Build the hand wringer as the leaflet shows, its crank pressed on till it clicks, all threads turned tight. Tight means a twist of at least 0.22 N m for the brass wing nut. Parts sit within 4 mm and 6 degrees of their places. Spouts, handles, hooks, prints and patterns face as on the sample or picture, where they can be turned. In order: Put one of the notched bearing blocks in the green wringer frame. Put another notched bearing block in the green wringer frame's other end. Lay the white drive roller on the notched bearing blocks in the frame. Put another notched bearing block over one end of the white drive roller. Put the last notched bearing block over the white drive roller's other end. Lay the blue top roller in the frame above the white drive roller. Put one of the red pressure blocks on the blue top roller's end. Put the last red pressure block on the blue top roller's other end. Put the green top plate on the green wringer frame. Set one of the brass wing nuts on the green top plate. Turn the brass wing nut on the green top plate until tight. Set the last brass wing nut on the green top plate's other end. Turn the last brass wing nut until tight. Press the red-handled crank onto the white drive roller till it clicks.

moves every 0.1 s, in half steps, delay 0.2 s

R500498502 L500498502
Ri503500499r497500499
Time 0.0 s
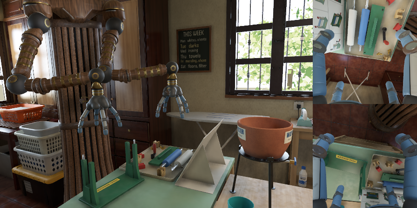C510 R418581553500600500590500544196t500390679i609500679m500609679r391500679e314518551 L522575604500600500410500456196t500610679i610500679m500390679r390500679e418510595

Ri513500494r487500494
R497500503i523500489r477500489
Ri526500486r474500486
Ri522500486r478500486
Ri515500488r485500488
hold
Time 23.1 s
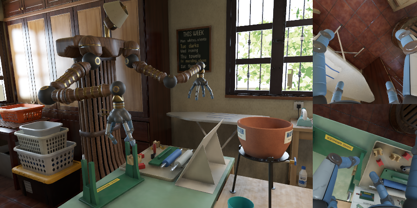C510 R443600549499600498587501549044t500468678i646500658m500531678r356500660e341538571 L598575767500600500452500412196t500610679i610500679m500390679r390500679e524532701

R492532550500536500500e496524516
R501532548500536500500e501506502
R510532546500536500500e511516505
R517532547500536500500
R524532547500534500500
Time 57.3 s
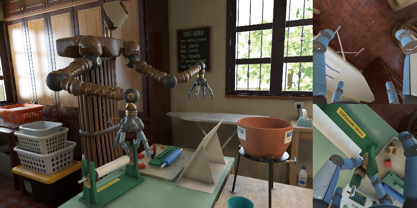C510 R461608534495600493560509579031t500473678i615500677m499524677r384500677e363515555 L599575767500600500452500412196t500610679i610500679m500390679r390500679e524532700

R499494504i519500488m501504501r484500490
R499474504t500498501i515500489m501503501r488500491
R497452505500502500500i511500492r488500491
R492440515501510496500i507500494r491500492
R488440524504520493500t500498500m500503500r494500495e477484501
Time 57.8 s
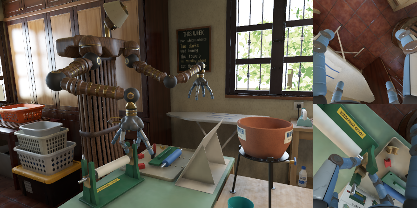C510 R460604534495600493561509579038t500471679i641500662m500529678r362500664e362513555 L599575767500600500452500412196t500610679i610500679m500390679r390500679e524532700

R482458533506528491500t500498500i502500498e470494505
R481476537507532489500t500498500i503500497
R480494540509534490500i503500497
R478502540509534490500i505500496
R478508540509536490500i503500497
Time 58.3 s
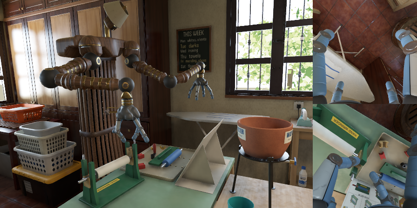C510 R457594542501600498578500563044t500469679i642500661m500532678r354500658e351513557 L598575767500600500452500412196t500610679i610500679m500390679r390500679e524532700

R480510540511536490500
R480514542513534491500i504500496
R478520540513534491500i503500497e462542530
R478528540513534491500i503500497e463542532
R480536540512534493500i503500497
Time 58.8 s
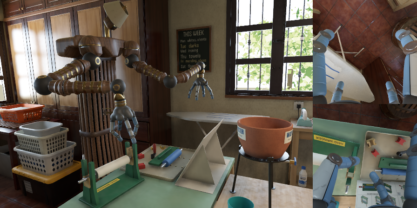C510 R452597552511599505593488533044t500468679i641500662m500532678r354500658e339524565 L599575767500600500452500412196t500610679i610500679m500390679r390500679e524532700

R481556537512530495500i503500497
R484576531512524495500i506500495
R489592520507516496500
R496596509i505500496
R495590503i503500497r503499503e516534512
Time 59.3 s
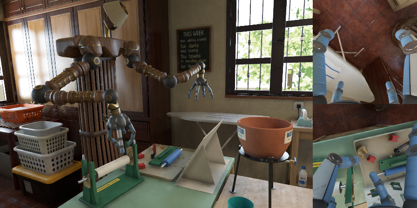C510 R447610561519598511598480506044t500468679i640500663m500532678r354500658e331536574 L598575767500600500452500412196t500610679i610500679m500390679r390500679e524532700

R500580492r506499506
R499560485r508498509
Rr512500513
Rr512502511
Rr506501505
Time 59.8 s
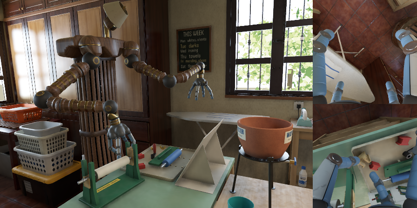C510 R447628562522597502597478502044t500468679i646500658m500532678r349499653e331545580 L599576768500600500452500412196t500610679i610500679m500390679r390500679e524532701

R494490509r501501501
hold
R502504507502502500500
R513524505502506500500r499500499
R521538505500506500500
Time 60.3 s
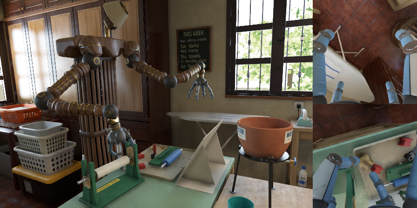C510 R447628562520597511598479503044t500468679i646500658m500532678r355500658e332545579 L598575768500600500452500412196t500610679i610500679m500390679r390500679e524532700

R522542503500504500500
R515536506t500505500m500496500
R505526505498502500500
R499514504t500505500
Rt500503500m500496500
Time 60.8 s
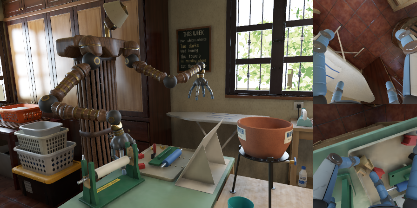C510 R451638562520597511598480499040t500471679i646500658m500531678r354500657e337551581 L599575767500600500452500412196t500610679i610500679m500390679r390500679e524532700

R500500502t500502499i499500501m500497499r501500501
Rt500506497i494500505m500491496r506500505
Rt500504500i501500500m500497500r500499500
Rr499500499
Rt500499500i502500498m500499500r498500498
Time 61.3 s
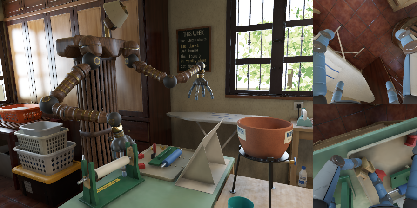C510 R451640562521597510598479499027t500477677i643500660m500523677r357500660e337551581 L599575767500600500452500412196t500610679i610500679m500390679r390500679e524532700

Rt500505496i495500504m500489494r505500504
Rt500510493i492500506m500482489r508500506
R498494501t500512493i492500506m500483490r508500506
R490478498t500512494i492500506m500484492r508500506
R479458493500498500500i492500505m500485493r508500505
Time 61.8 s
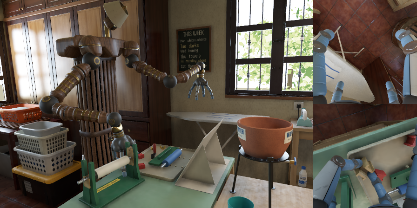C510 R451640562521597510598479499023t500478677i639500662m500521676r361500663e337551581 L598575767500600500452500412196t500610679i610500679m500390679r390500679e524532700

R459440482500494500500i492500505r508500505
R443430472500488502500i492500505m500485492r508500505
R430430465500484502500t500512494i493500504m500484492r507500504
R425438460500482502500i493500504r507500504e455438491
R420444454500480502500i493500504r507500504
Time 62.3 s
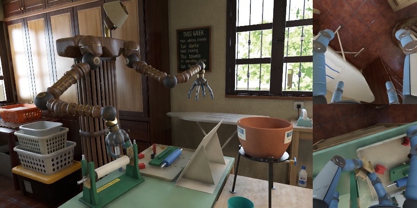C510 R442626557520597511598480505023t500478677i628500670m500521676r372500670e327541580 L598575767500600500452500412196t500610679i610500679m500390679r390500679e524532700

R423444451500478502500
R428444448500476500500t500513493i495500503m500484491r506500503
R432444442500476502500i495500503r506500503
R439442436500476502500
R449440430500474502500e502446476
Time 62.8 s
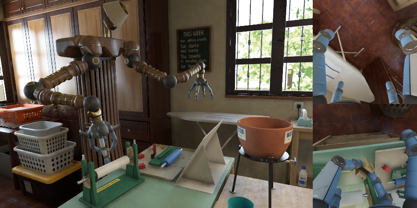C510 R423612545517598514595480523023t500478677i620500675m500521676r380500675e317528580 L598575767500600500452500412196t500610679i610500679m500390679r390500679e524532701

R460438425500474502500e514446468
R470438421500474502500e527452463
R483438418500474500500e539452458
R491440416500474500500
R502440414500476500500
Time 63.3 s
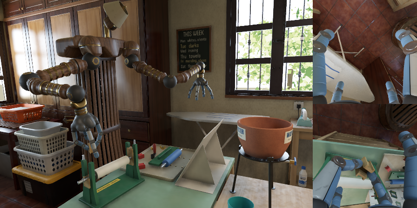C510 R410597525512598517587481545023t500479677i616500677m500521676r385500677e317514574 L599575767500600500452500412196t500610679i610500679m500390679r390500679e524532701

R512442415500476500500
R521444414500476502500
R526450416500478502500e594464451
R533462415498480500500e601468454
R534482420498480500500
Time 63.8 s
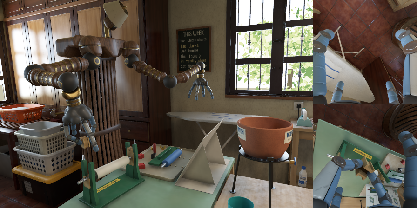C510 R411581501508597521574480564023t500479677i616500677m500521676r385500677e334504562 L598575767500600500452500412196t500610679i610500679m500390679r390500679e524532701

R526520436498484500500
R517552457498490501500
R507558479498494501500
R501546496
R497526503
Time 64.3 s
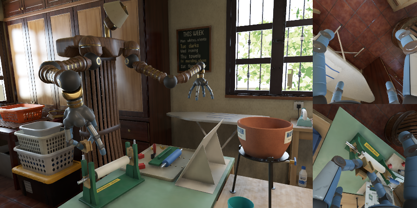C510 R419582481505597524562478575023t500479677i616500677m500521676r385500677e359502553 L599575767500600500452500412196t500610679i610500679m500390679r390500679e524532701

hold
hold
hold
R501500504495500503500
R501500504491500504500e496490499
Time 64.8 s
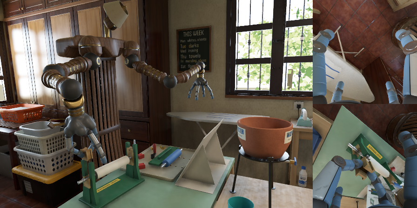C510 R419588480505597523561479576023t500479677i616500677m500521676r385500677e361506553 L598575767500600500452500412196t500610679i610500679m500390679r390500679e524532701

R499498504491500504500
R499496504491500504500
R499504504
R500510502
R500514502
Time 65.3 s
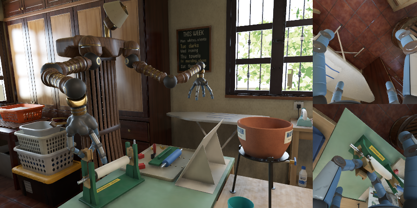C510 R419589480501599516562486577023t500479677i616500677m500521676r385500677e358504554 L598575767500600500452500412196t500610679i610500679m500390679r390500679e524532701

R500512502
R499506504
hold
hold
hold
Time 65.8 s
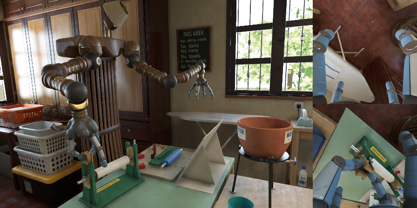C510 R419592480501599516562487577023t500479677i616500677m500521676r385500677e359506554 L599575767500600500452500412196t500610679i610500679m500390679r390500679e524532701

hold
R499520504
R499544504
R499560504
R500558502
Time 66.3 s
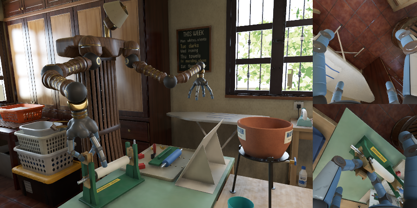C510 R419595480501599516562487577023t500479677i616500677m500521676r385500677e360509554 L599575767500600500452500412196t500610679i610500679m500390679r390500679e524532701

R501546504498500501500e525522500
R499526504t500510495i499500500m500488494e519510498
R499508504t500503498i499500500m500496498
Rt500499500i501500500m500501500
Rt500499500i501500500m500501500
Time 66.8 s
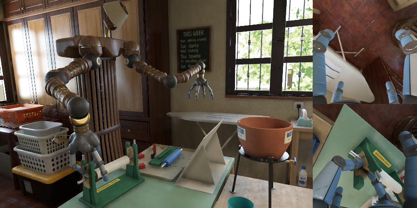C510 R419608480500599516562488577023t500478678i616500677m500521677r385500677e362514555 L599575767500600500452500412196t500610679i610500679m500390679r390500679e524532701

Rt500499500m500502500
Rt500498500m500502500
Rt500497500m500503500
Rm500502500
Rt500497500i511500494m500502501r489500494
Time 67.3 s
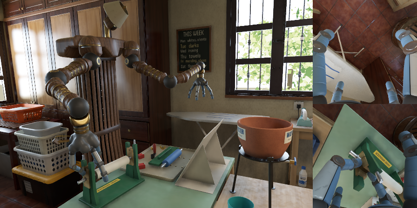C510 R419608480500599515562488578029t500475678i617500677m500524677r385500677e362514555 L599575767500600500452500412196t500610679i610500679m500390679r390500679e524532701

Ri517500490m500503501r480500489
R499494504t500498501i517500490m500503502r480500488
R499476504t500498501i516500489m500503501r485500490
R503452505500502500500i513500491r489500492
R518428510500506502500i510500492m500502500r490500493
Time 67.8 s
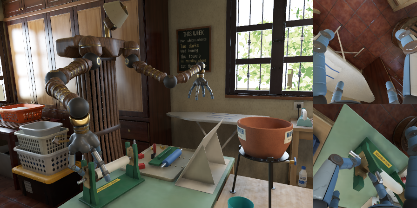C510 R419608480500599515562488578036t500472678i631500669m500527678r368500668e362514555 L599575767500600500452500412196t500610679i610500679m500390679r390500679e524532701

R537416517499510504500t500497500i506500495m500503500r494500495e515460489
R564432526501514506500t500493500m500508500r497500497e538462488
R585460531502520509500i505500496e565476487
R596492535502524509500r498500499
R598510536500524508500i503500497
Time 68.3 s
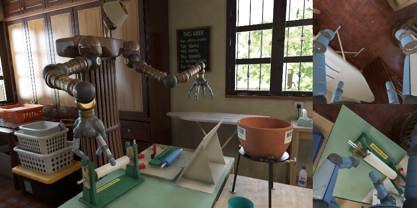C510 R429590484498599515569490571048t500466679i642500661m500533678r355500658e366504552 L598575767500600500452500412196t500610679i610500679m500390679r390500679e524532701

R595522541500524510500
R590526544500524510500e586514500
R589528550498526510500e582512503
R586526553498526510500e581516507
R585528559498524510500e582522509
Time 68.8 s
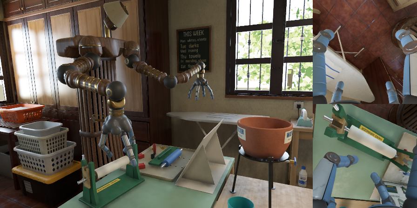C510 R453594492493598516584497555054t500464679i646500657m500537679r354500657e381506551 L599575767500600500452500412196t500610679i610500679m500390679r390500679e524532700

R581528565498526510500e575518512
R576530568496526509500
R573528571495526511500
R570530576497526512500
R568528578498526510500e571520521
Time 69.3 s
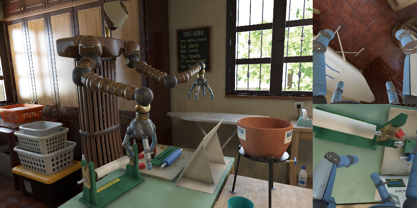C510 R478604510487598516595508530054t500464679i646500657m500537679r354500657e402512554 L599575767500600500452500412196t500610679i610500679m500390679r390500679e524532700

R563528581496526509500e563516521
R558528584495526511500e562520525
R555530587495526511500e563522528
R553528587496526509500e563522528
R550528590496524509500e559524530
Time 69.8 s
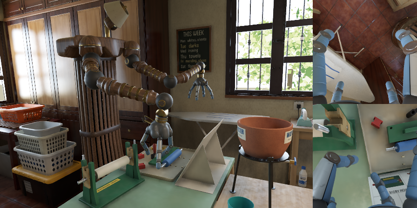C510 R495612531480597517598520504054t500464679i646500657m500537679r354500657e417517559 L599575767500600500452500412196t500610679i610500679m500390679r390500679e524532700

R546528593493524511500e558526532
R543528595493524511500e558524534
R541528594494524509500e560524535
R539528594494524509500e555524538
R535526595494524509500e559524539
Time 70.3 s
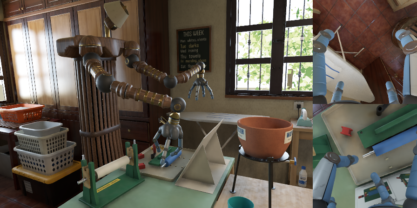C510 R508620553475595516594528482054t500464679i646500657m500537679r354500657e427521565 L599575767500600500452500412196t500610679i610500679m500390679r390500679e524532700

R531526594494524509500e556524540
R528524589494522509500e554522542
R520518571496516507500e545518537
R513512548497510503500e533510526
R505506524e521506515
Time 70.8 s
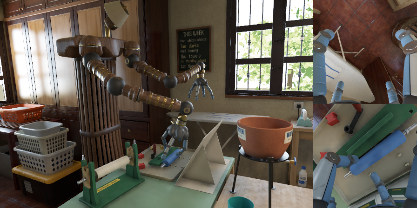C510 R517628578469594517585535460054t500464679i646500657m500537679r354500657e440527574 L599575767500600500452500412196t500610679i610500679m500390679r390500679e524532700

R498500508500502500500e512506511
hold
hold
hold
hold
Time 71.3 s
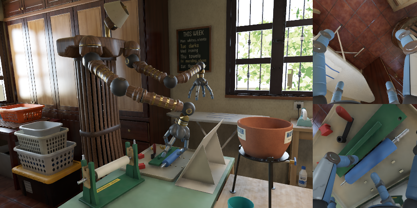C510 R519630585468593517582536455054t500464679i646500657m500537679r354500657e442528576 L599575767500600500452500412196t500610679i610500679m500390679r390500679e524532700

hold
R498496500
hold
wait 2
R495516503
R493534502
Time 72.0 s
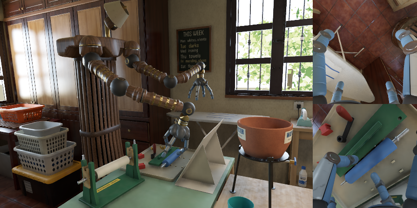C510 R519630584468593517582536455054t500464679i646500657m500537679r354500657e442528576 L599575768500600500452500412196t500610679i610500679m500390679r390500679e524532700

R493544502
R496544501t500503500m500498500
R497536503t500504499i499500501m500495499
R498520501t500514494i495500505m500480492r503500503
R498508501t500501500i500499500m500499500r501500500
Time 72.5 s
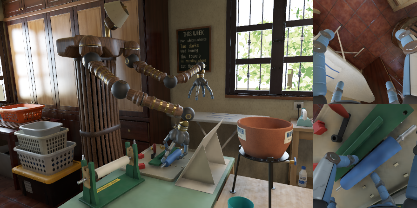C510 R518640584468593517582536455052t500465679i646500657m500536678r354500657e444534580 L599575767500600500452500412196t500610679i610500679m500390679r390500679e524532700

Rt500509497i497500503m500488495r502500502
Rt500508497i493500505m500488495r507500506
Rt500518490m500475486r508500506
Rt500529482i492500506m500460472r508500506
R496488499t500532479i492500506m500456467r508500506
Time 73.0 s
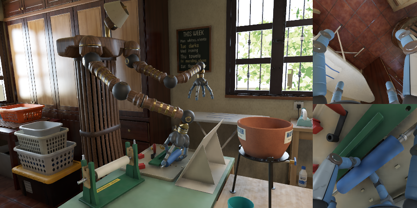C510 R518641584468593517582536455039t500471677i642500661m500529677r356500660e444534581 L599575768500600500452500412196t500610679i610500679m500390679r390500679e524532700

R496464493t500532479m500455467r508500506e498480489
R493438476499502498500t500532479i492500506m500455466e490466475
R487418450499502496500e480458464
R482418428497502495500m500454466r508500506e475458465
R480428413495504495500e474464469
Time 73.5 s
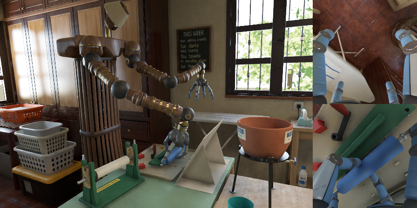C510 R518634581469594517582535454036t500473676i637500665m500529676r363500665e439528574 L599575767500600500452500412196t500610679i610500679m500390679r390500679e524532700

R477440406497504495500e477466474
R474444403495504495500e475470476
R469446406496504493500e471468475
R464446411496504493500e469466474
R455442413494504492500e459468472
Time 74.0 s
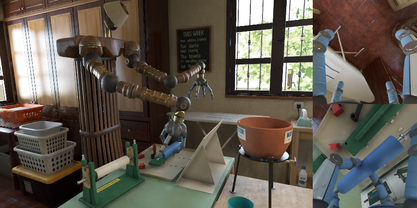C510 R512617556475596514582528450036t500473676i637500665m500529677r364500666e428519565 L599575767500600500452500412196t500610679i610500679m500390679r390500679e524532700

R450442418493502494500e455470475
R442442422494504492500e447470473
R437442427496504493500e440472475
R432440432496504493500e438474477
R426440441496504493500e429472479
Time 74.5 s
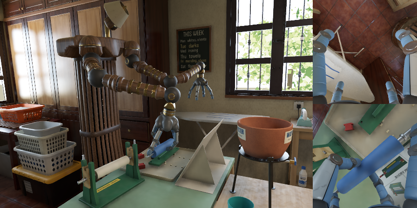C510 R501605534482598510582521447036t500473676i637500665m500529677r364500666e415512557 L599575767500600500452500412196t500610679i610500679m500390679r390500679e524532700

R418440447494504492500e423470479
R414442455494504492500e417472484
R410444462496504493500e418476489
R407444467496504493500e411478495
R404446473495504495500e409480501
